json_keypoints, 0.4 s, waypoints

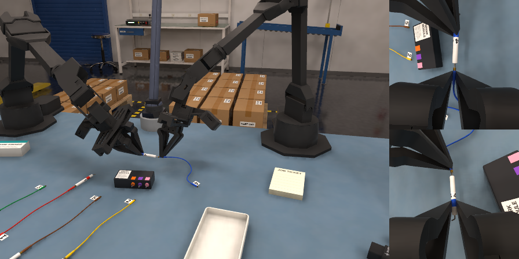R 293 40 852, -30 49 -82, 90 -14 -41, 6. L 294 111 853, 34 -27 -90, -92 12 -38, 4. Camera 978 302 1224, -91 -15 -40, -16 99 0
{"right": {"points": [328.2, -18.1, 950.7, 281.1, 42.2, 857.4, 304.5, 38.7, 846.9]}, "left": {"points": [252.6, 143.9, 960.8, 282.7, 112.3, 848.4, 304.5, 109.6, 857.6]}}

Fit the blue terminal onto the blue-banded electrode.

{"right": {"points": [328.7, -18.3, 950.7, 283.9, 41.7, 856.4, 302.8, 38.8, 847.9]}, "left": {"points": [252.0, 141.6, 960.5, 283.7, 109.6, 848.8, 302.0, 107.3, 856.4]}}
